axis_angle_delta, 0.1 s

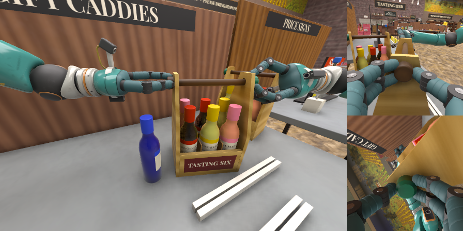R 450 -274 245, 10 100 1, -50 5 -86, 20, tips 0 -19 144, 12 18 146, -12 18 146. L 471 -58 246, -9 -100 -2, -100 9 0, 17, tips 0 18 144, 12 -17 145, -12 -17 146. Base. Head -11 26. Camera 198 -18 294, 88 -18 -43, -20 -98 0

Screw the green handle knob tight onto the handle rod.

right position: 0.0 0.0 -0.2; rotation: 0.09 1.00 0.02 27.2; gripper: 0.5; thumb: 0.0 2.2 -1.0; index: 0.0 -1.8 -0.7; middle: 0.0 -1.8 -0.7
left position: 0.0 0.1 -0.1; rotation: 0.04 0.88 0.47 0.1; gripper: 0.2; thumb: 0.0 -2.6 -1.3; index: 0.0 2.1 -0.9; middle: 0.0 2.5 -1.2
base: 0.0 0.0 0.0
